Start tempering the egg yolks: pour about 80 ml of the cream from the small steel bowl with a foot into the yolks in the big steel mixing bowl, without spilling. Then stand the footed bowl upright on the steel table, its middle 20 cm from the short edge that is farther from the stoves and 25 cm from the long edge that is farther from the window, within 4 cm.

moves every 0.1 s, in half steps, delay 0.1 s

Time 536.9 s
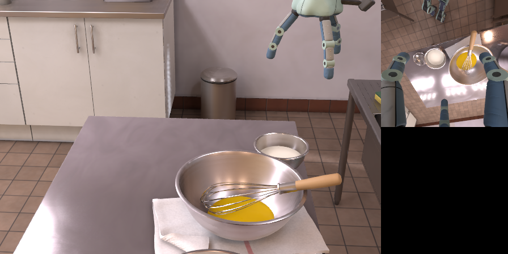C528 R561590495500600500424500434142t500418647i571541647m429541647e645551492

hold
R499506504499500502500
R499516512496502505500
R499536525493502508500
R498556537492504512500
R497572545490506514500
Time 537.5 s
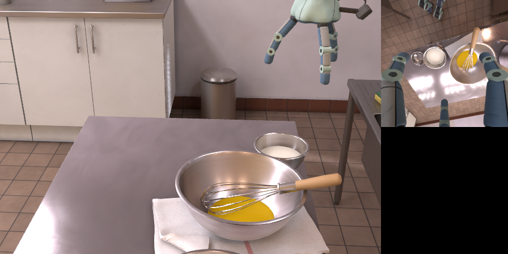C528 R560596499495600497424494436142t500418647i571541647m429541647e648550493

R494584550490504514500
R492590550490504514500
R493594546490506514500
R493588538490506514500
R494580527490504514500
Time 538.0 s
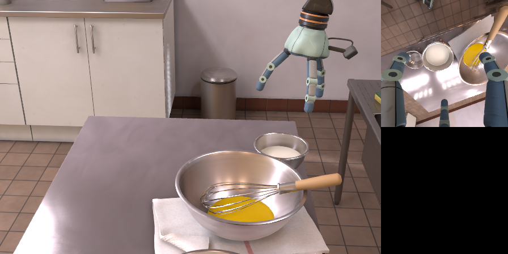C528 R558620511482597486422478441142t500418647i571541647m429541647e652549495

R493566517492504514500
R493554510492504512500
R495536503496504507500
R496524499499502504500
R498512499
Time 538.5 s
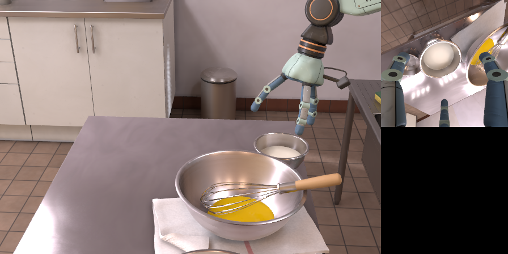C528 R556634515472594481423466446142t500418647i571541647m429541647e651550496

R500504500
hold
hold
R498510499
R496524499
R493542496
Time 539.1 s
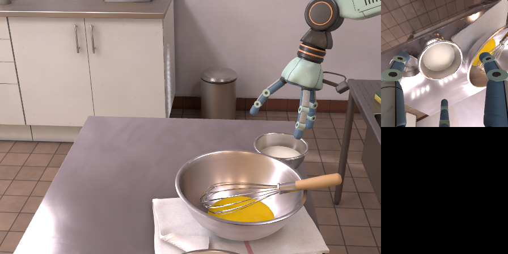C528 R556637514472594481423466445142t500418647i571541647m429541647e651550497

R491556495
R491560495
R491556495
R491546495500500500500
R493536496
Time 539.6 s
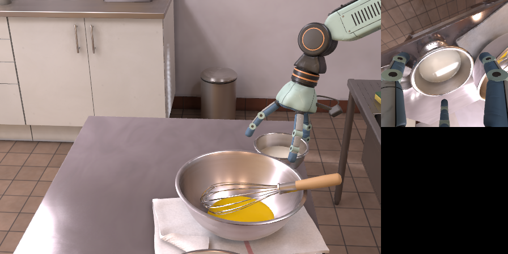C528 R553650513472594480424466445142t500418647i571541647m429541647e644552499

R497524497
R499516498
hold
hold
Rt500505500i496498500m504498500
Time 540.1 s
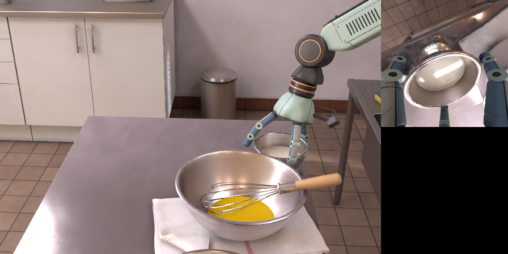C528 R552656512472594480423466445142t500418647i571541647m429541647e641553500

hold
Ri496498500m504498500
Rt500503500i497498500m503498500
Rt500503500i496498500m504498500
Rt500503500
Rt500503500i497498500m503498500
Rt500503500i497498500m503498500
Rt500503500i500499500m503498500
Rt500503500i501501500m503498500
Rt500503500m500500499
Rt500503500m499501500
Rt500499500i499499500m501500500
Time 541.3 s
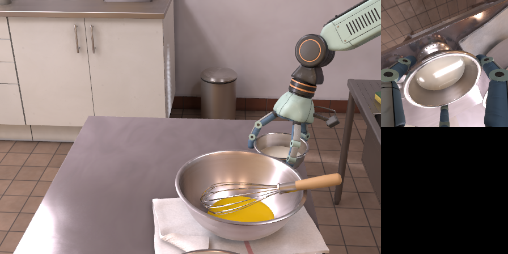C528 R552656512472594480423466445125t500432647i563537647m440535647e641553500

Rt500503501i492495502m508496502
Rt500510502i483490503m517490502
Rt500517501i475486502m524486501
Rt500515500m523487500
hold
Rm521491501
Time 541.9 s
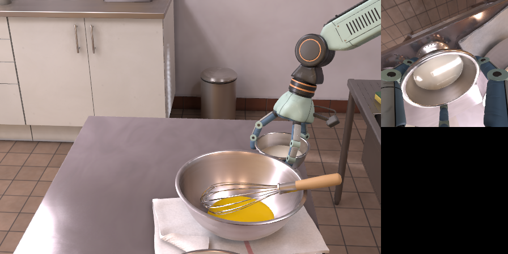C528 R552656512472594480423466445110t500439648i557532648m445530647e641553500

Rm520492501
hold
hold
R500494500
R500484500
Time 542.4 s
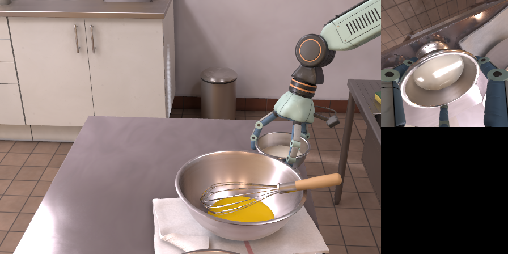C528 R552656512472594480424466445110t500438647i557532647m446530647e641553500

R500466500500498500500
R500452500500494500500
R498436499500486500500
R497422497500478500500i481489502m519491501
R494418492500472500500
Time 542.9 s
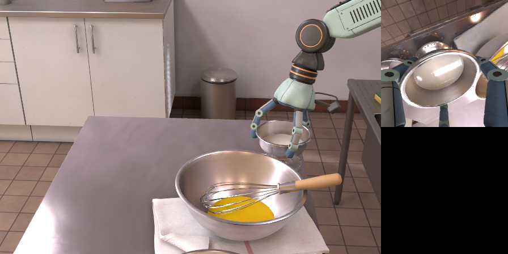C528 R552648512473594479426466443110t500438647i557532647m446530647e644552499

R489414486500466500500
R477420472500462500500
R467436457498464499500
R454458443498464499500
R446476434500464500500
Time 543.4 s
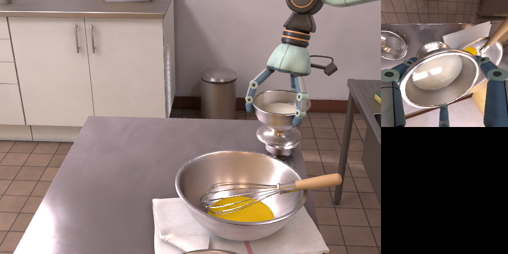C528 R549627508480594473446466423110t500437647i558531647m446530647e642553498

R446494430502464501500
R446504430504466501500
R446508428506464502500
R446512428510464503500
R446516428510464501500
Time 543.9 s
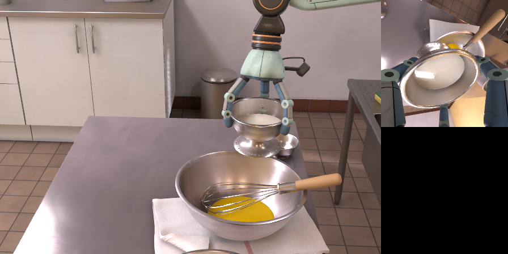C528 R534623487492595470478469408110t500437647i558531647m446530647e626560496

R447516432510464501500
R452514438511466499500
R460512444513466500500
R469512456511470499500
R475508465511476499500
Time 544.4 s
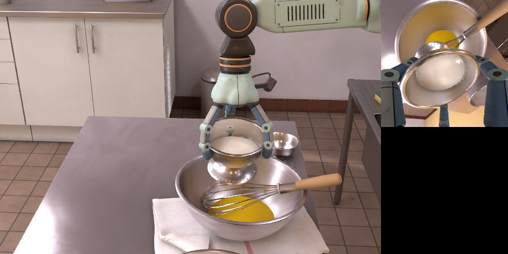C528 R521628469501598480510480403110t500437647i558531647m446530647e607572486

R481504478508486500500
R489502486504492501500
R496500493502496501500
hold
hold
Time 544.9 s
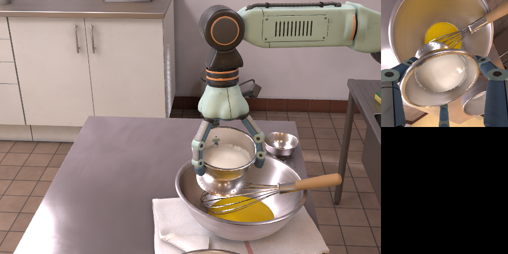C528 R516629463503599486523486404110t500437647i558531647m446530647e600579481

hold
hold
hold
hold
Rt500513501i482489502m518490501
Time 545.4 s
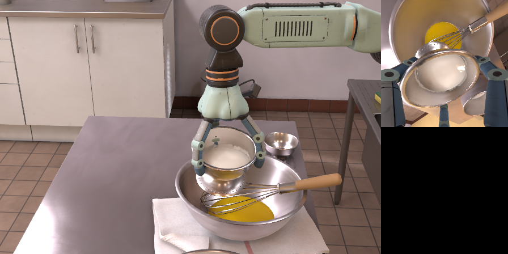C528 R516629463503599486523486404110t500437647i558531647m446530647e600579481

hold
hold
hold
hold
hold
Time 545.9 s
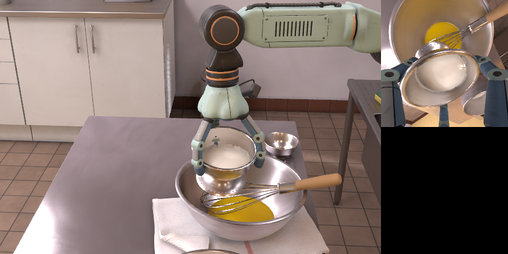C528 R516629463503599486523486404110t500437647i558531647m446529647e600579481

hold
hold
hold
hold
R500498500508500502500
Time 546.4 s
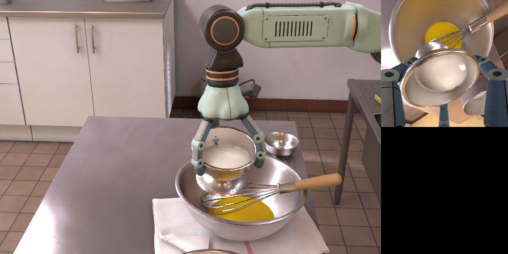C528 R516629463503599486523486404110t500437647i558531647m446529647e600579481

R500498500516500503500
R501496498524500505500
R501494498527500506500
R502494499529500507500
R503496497529500507500
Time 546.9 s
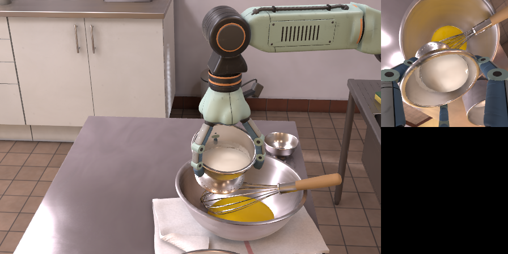C528 R516629464500600502523502403110t500437647i558531647m446529647e601578477

R502496494521500506500
R501496496515500505500
R500498500510500501500
R501498498506500500500
R501498498504500501500
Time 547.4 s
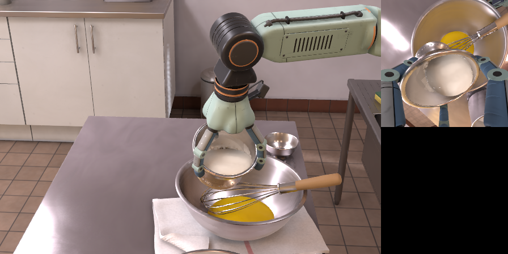C528 R516628464495598520523521405110t500438647i558531647m446529647e603576473

R501498498504500501500
R501498498506500502500
R501498498506500502500
R501498498506500502500
R502498501506500502500
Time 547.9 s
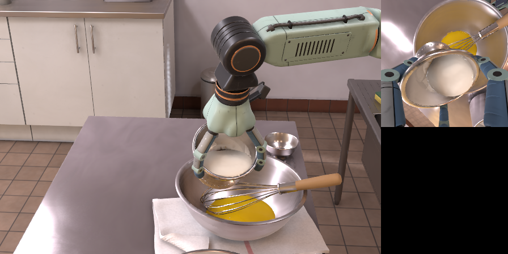C528 R516628463494597525522525406110t500438647i558531647m446529647e603576471

R502498499506500502500
R501498498506500502500
R501498498506500500500
R501498498506500500500
R501498498506500502500
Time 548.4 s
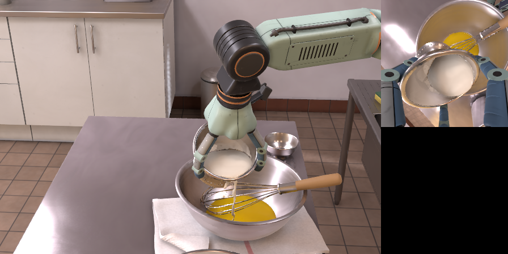C528 R516628463493595530522531407110t500438647i558531647m446529647e604576470

R501498498506500502500
R501498498506500502500
R501500496508500502500
R501498496508500502500
R501498496508500502500
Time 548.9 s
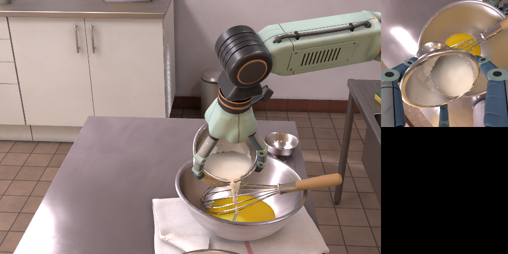C528 R516628463492593536522536409110t500438647i558531647m446529647e604576468

R501500498508500502500
R501500498508500502500
R503500497508500500500
R503500497510500501500
R501500496510500503500
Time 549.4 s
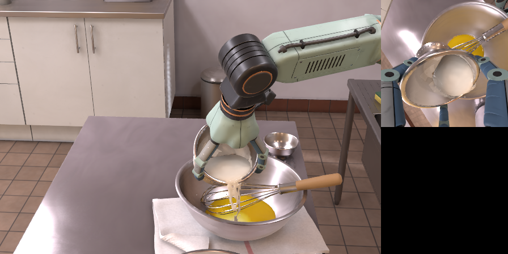C528 R516628462490590541521543412110t500438647i558531647m446529647e604576466

R501500496510500503500
R501498498
hold
hold
hold
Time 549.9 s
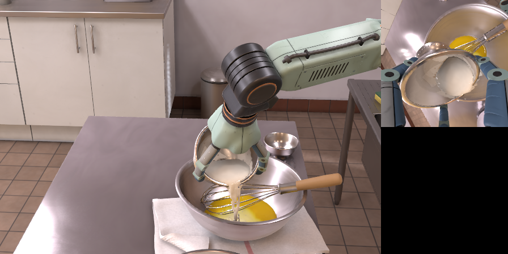C528 R517628462489587548520549415110t500438647i558531647m446529647e604577465

hold
hold
R499498504492500498500
R500496506483500495500
R499496510474500495500
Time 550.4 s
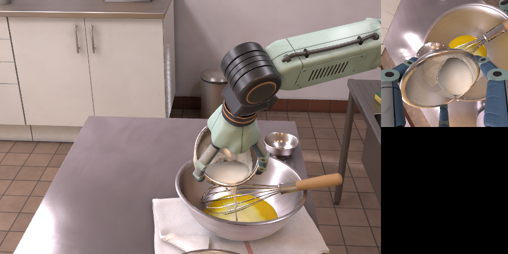C528 R517629462490588546521547414110t500438647i558531647m446529647e604577465

R499496510471500493500
R497498510469500493500
R498500508467500492500
R498502508467500492500t501513501i482488501m519491501
R500502508469500493500
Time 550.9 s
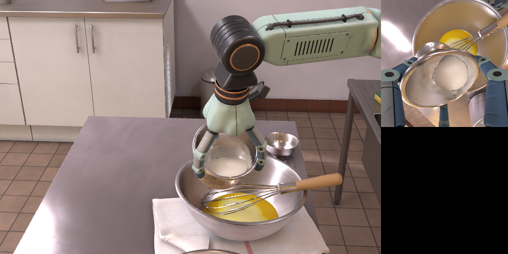C528 R516629463495597523523524406110t500438647i558531647m446529647e603577472

R500502506469500493500
R499500504467500492500
R499502504469500493500
R499502502471500493500
R500502500478500496500
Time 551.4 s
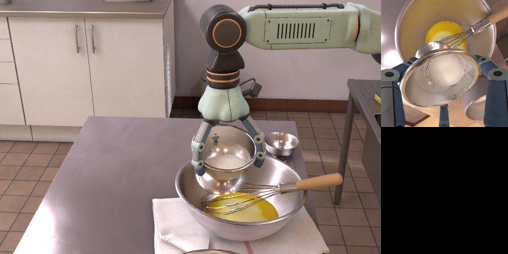C528 R516629464502600493523492403110t500438647i558530647m446530647e600579480

R500502500486500498500
Rt501514501i482490502m517490501
hold
hold
hold
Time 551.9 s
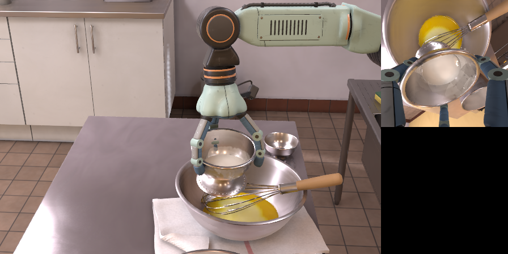C528 R516630464505598479523478405110t500438647i558530647m446529647e599580483

hold
hold
hold
hold
R502494501498502499500
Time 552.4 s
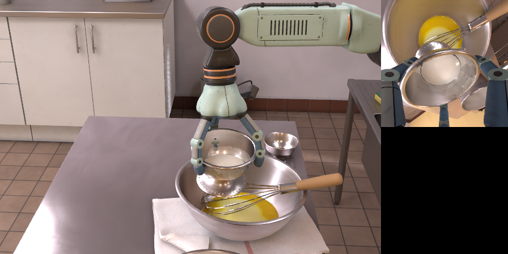C528 R516630464505598479523478405110t500438647i558531647m446529647e599580483

R501488502498504499500
R498480506496510501500
R495474511496518501500
R492470521496524501500
R489472530493528502500
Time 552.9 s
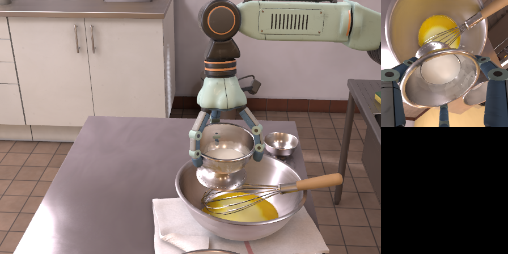C528 R516626465503597476515476404110t500438647i558531647m446529647e600580484

R485476544493532502500
R480480553493536502500
R477488558493538502500
R479494558496536501500
R478500560496536501500
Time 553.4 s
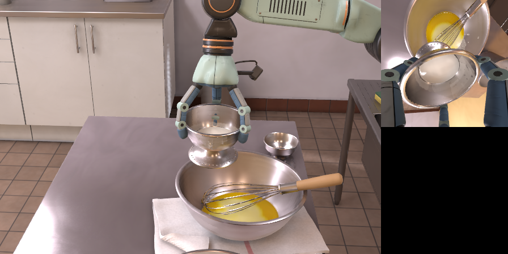C528 R511620477493595470486469406110t500438647i558531647m446529647e600580491

R477502558496538501500
R477506558496538501500
R479508558498536501500
R479510558500536500500
R477512558500538500500
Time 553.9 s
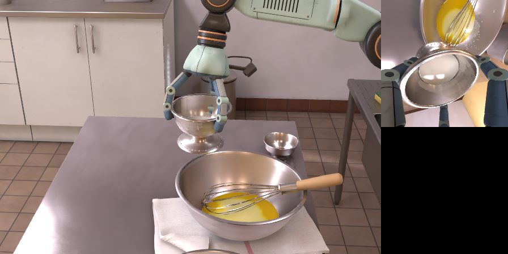C528 R504622493482594471455466418110t500438647i558531647m446529647e599582498

R478516554500538500500
R480518555500536500500t501514502i481490502
R479518556499538502500t501514502
R477520556501538502500t501514501
R478522554500536500500t501514501i482490502
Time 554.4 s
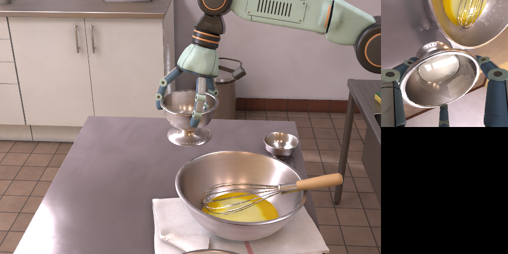C528 R497626508473594478429465439110t500437648i558531647m446529647e597586503

R478524552500536500500t501514501
R478528552500538500500t501513501
R482528549500538500500t501513501i482489502
R481532551502538501500t501514501
R480534546502536501500t501514501
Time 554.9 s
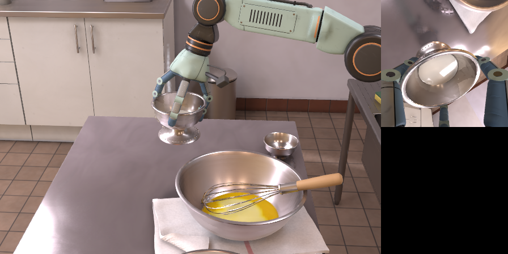C528 R492633522468594487413465465110t500438648i558532647m446529647e594593507

R481538542500536500500t501514501
R483540543499536502500t501513501
R485540537499534502500t501513501
R489538530500532500500t501513501m517490501
R489536522502528501500t501513501
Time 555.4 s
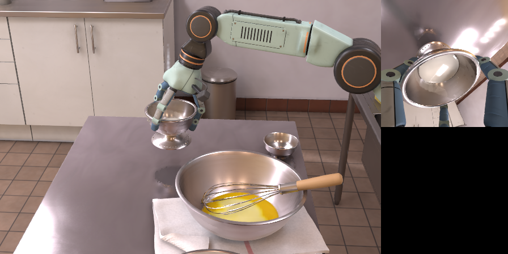C528 R486645535465594500406465500110t500438648i558531647m446529647e590601510

R493534517502522501500t501513501
R497528510500514500500t501513501
R498524508500510500500t501513501
R499518504500506500500t501513501
R499514502t501513501
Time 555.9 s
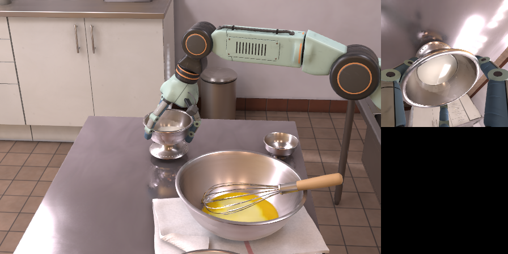C528 R484654540465594507408465517110t500438648i558531647m446529647e589604510

R499510502t501513501
R500508500t501513501i482488502
R500506500t501513501
R500506500t501514501
Rt501514501
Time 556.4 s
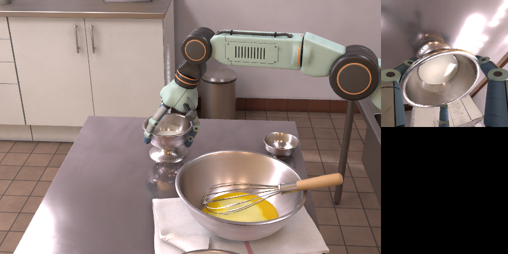C528 R484656540465594507408465518110t500438648i558531647m446529647e589604510

Rt501514501m517491501
Rt501513501
Rt501513501
R500506500t501510501i486491502m512493501
Rt500503500i495497501m504497501
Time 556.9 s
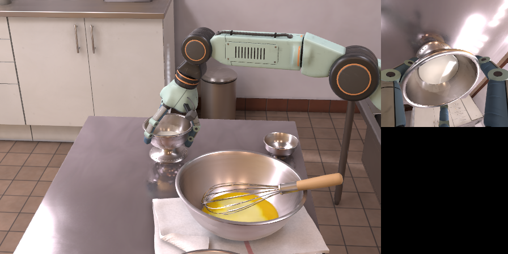C528 R484657540466594507408465518110t500438648i558531647m446530647e589605510

Rt500499500i501500500m499500500
Rt500497500i502501500m498501500
Rt500495501i503501501m497502501
Rt500487500i510507501m488508501
Rt500486499i511508500m487509500
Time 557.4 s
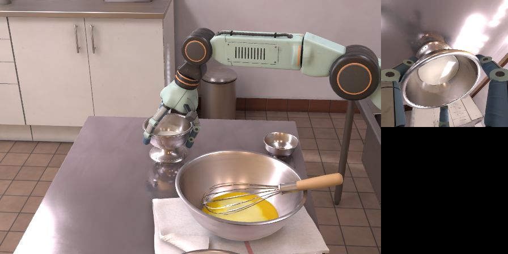C528 R484657540466594507408465518119t500434648i562534647m442532647e589604510

Rt500486497i509508498
Rt500490497i500501500m498502499
Rt500493497i495498500m502499500
R500498500t500498500i498499501m499501500
R502492499t500502502
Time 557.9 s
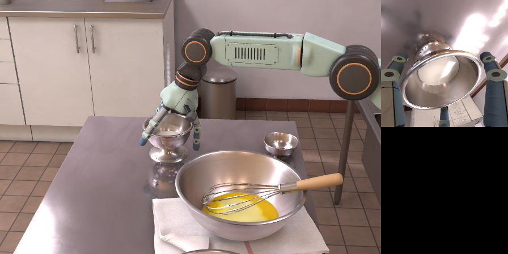C528 R484657540466594507408465518142t500415645i571541647m431540647e589604510

R507482498t500503502i502501500
R511466497
R516450496
R520434495
R526418495
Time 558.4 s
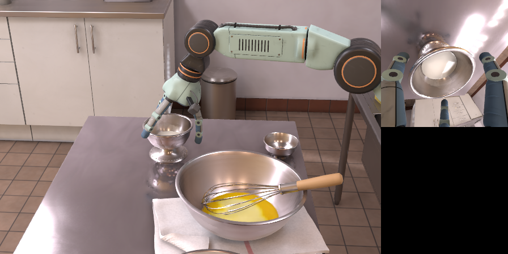C528 R487650540465594507408465518142t500418647i571541647m429541647e591599510

R533414493
R538416490
R540430491
R538448492
R530468496
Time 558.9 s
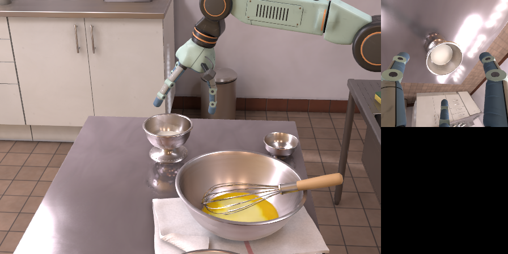C528 R496629538465593507408464518142t500418647i571541647m429541647e599586508

R520480497
R509492498
R502498499
hold
R500500500
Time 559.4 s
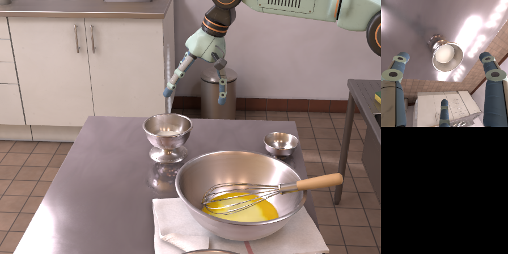C528 R500624537465594507408465518142t500418647i571541647m429541647e604580507

hold
hold
hold
hold
hold
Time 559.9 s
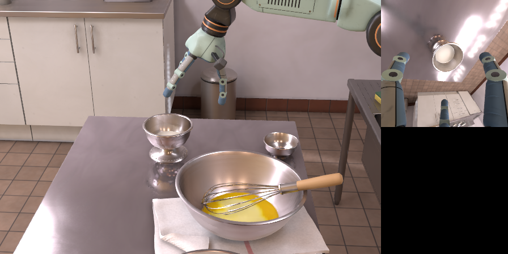C528 R500624537466594507408465518142t500418647i571541647m429541647e604580507

hold
hold
hold
hold
hold
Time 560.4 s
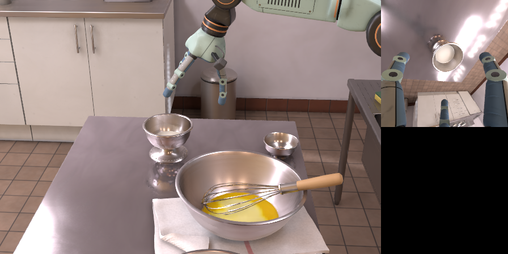C528 R500624537466594507408465518142t500418647i571541647m429541647e604580507

hold
hold
hold
hold
hold
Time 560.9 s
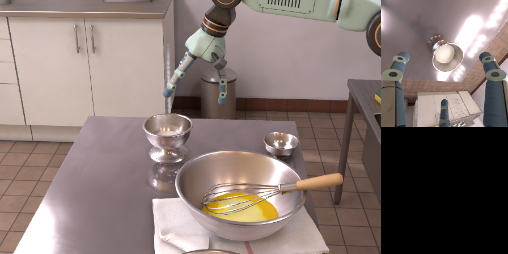C528 R500624537466594507408465518142t500418647i571541647m429541647e604580507

done
